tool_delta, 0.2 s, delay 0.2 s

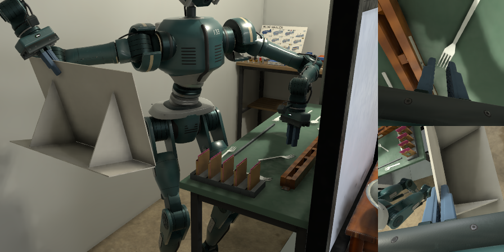R -386 231 1116, 57 81 -12, -54 26 -80, 3. L 377 555 1324, -8 99 -10, -41 6 91, 19. Base. Camera 623, 0 34 94, 100 1 0

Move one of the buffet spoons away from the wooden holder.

R501500499500501500497 L419458485500499467528
